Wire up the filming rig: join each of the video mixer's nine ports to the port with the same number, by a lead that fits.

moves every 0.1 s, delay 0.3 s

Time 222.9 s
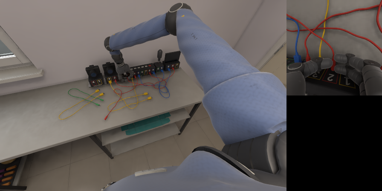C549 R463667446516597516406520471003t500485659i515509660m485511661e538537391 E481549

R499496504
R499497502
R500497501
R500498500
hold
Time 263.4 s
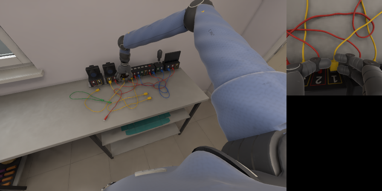C549 R455666442482598507406485469010t500481659i515509661m485518660e559534392 E481549

R500501499498499501500
hold
R499501500498500501500
hold
hold
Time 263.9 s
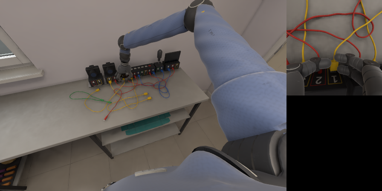C549 R455666441482598505406484469010t500481659i515509661m485518660e559534392 E481549

hold
R499501501501499501500
R499501502
hold
R499501503
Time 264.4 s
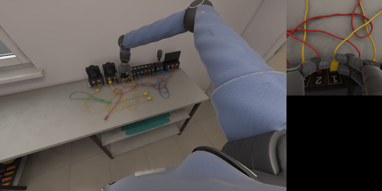C549 R455666441482598504406484469010t500481659i515509661m485518660e559534392 E481549

hold
hold
R499501501500502501500
R499501499500504501500
R499501498499505500500
R498501498499504500500
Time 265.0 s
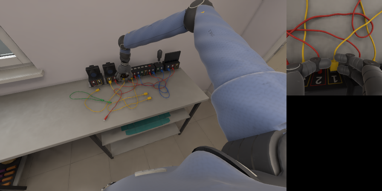C549 R455666442482598505406484470010t500481659i515509661m485518660e559535392 E481549

R498500499499503500500
R499500500
R499500501
R499500502
hold
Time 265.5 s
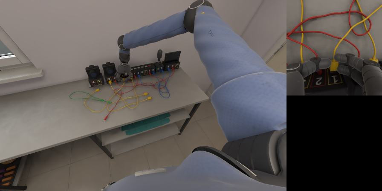C549 R454666441482598506404484477010t500481659i515509661m485518660e559535392 E481549

R499501502
hold
hold
R499500501499500502500
R499500501498500503500
R500500501497500503500
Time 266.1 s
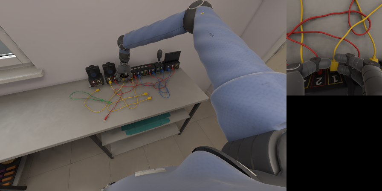C549 R454666441482598506404484477010t500481659i515509661m485518660e559536392 E481549

R500501501498500504500
R499501501499500503500
hold
R498501502
hold
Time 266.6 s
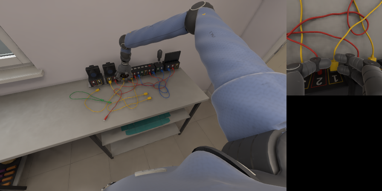C549 R455666441478598503405479478010t500481659i515509661m485518660e562537392 E481549

hold
R498501503499500501500t500512494i500489494m500491496
R498501503498500500500t500513493i500488493m500490495
R498501503499499501500
R498501503501499501500
R498502503502500502500
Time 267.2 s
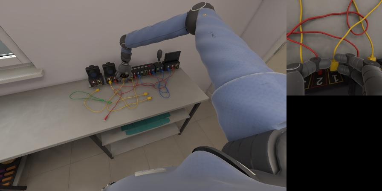C549 R454666442478598501405479478010t500481659i515509661m485518660e561537393 E481549

R498502503503500502500
hold
hold
R498501504
hold
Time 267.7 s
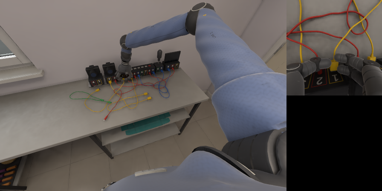C549 R454666442478597504405479478010t500481659i515509661m485518660e562538393 E481549

hold
hold
R498501503501499499500
R498501502502499496500t500512494i500489494m500491496
R497501502503498495500t500511494m500492496
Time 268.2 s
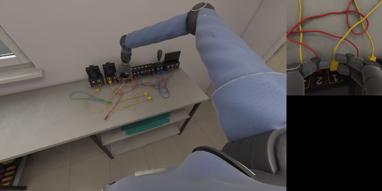C549 R454666442478597504405479478010t500481659i515509661m485518660e562538393 E481549

R498500502504498495500t500510495i500490495
R499500502505497496500m500493497
R500500503505496496500e487492499
R500499503505496496500t500510495i500491495m500494498
R499499504504496496500
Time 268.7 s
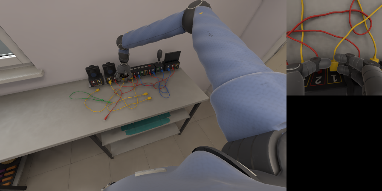C549 R454666442485599508404488475010t500481659i515509661m485517659e556535392 E481549

hold
hold
hold
Rt500509495
R499499504501500500500
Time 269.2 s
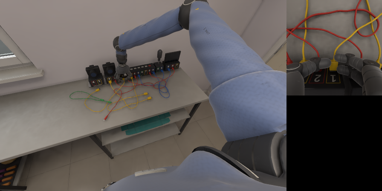C549 R455666442490599513405494469010t500481659i515509661m485517659e552532392 E481549

hold
R499499503501499499500
R499499503501499497500
R499498503502500496500
R498498503502500495500
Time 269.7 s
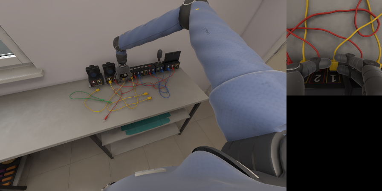C549 R454666442490599514405495469010t500481659i515509661m485517659e552531392 E481549

R498498503502500496500
hold
hold
R500498504500500499500
Rt500511494i500490495m500494498
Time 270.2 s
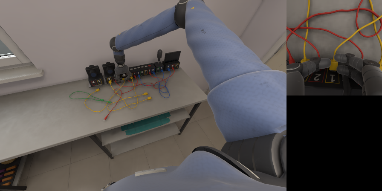C549 R454666442496599516405501469010t500481660i515509661m485517659e547530392 E481549

Rt500517490i500485491m500488495
Rt500523485i500480487m500484491
Rm500483491
hold
R498499504
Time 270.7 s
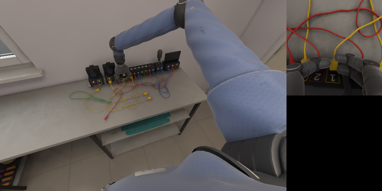C549 R455666442496599516405501469009t500481659i515509661m485517659e547530392 E481549

hold
R498498506
R497498507
R497498509
R496498510
hold
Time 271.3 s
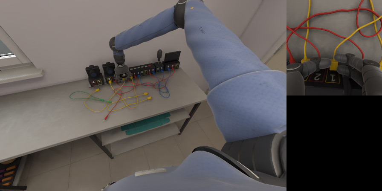C549 R454666442496599516405501469009t500481659i515509661m485517659e546530392 E481549

hold
R498498505
R499498503
R499499501
R500499499
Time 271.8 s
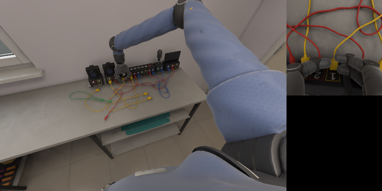C549 R454666444496599516405501469009t500481659i515509661m485517659e546531392 E481549

R500499498
hold
hold
Rt500522486i500482488m500484492
R499499499t500513492i500492493m500491496
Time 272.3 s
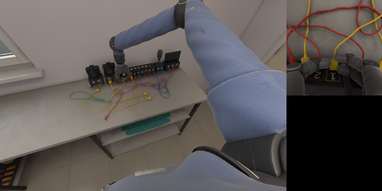C549 R454666443496599516405501469009t500481659i515509661m485517659e547530391 E481549

Rt500502497i500506497m500500499
Rt500497499i500512498m500503500
Rt500496499i500512499m500504501
Rt500496500
Ri500503501m500502501
Rt500499500
Rt500501500
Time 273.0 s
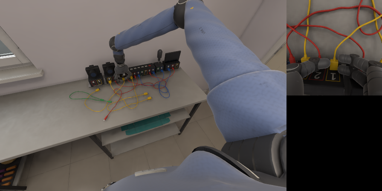C549 R454666443496599516405501469020t500478658i515520660m485521660e547530391 E481549

hold
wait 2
R500496499
R500491497
R502484491
R506478481
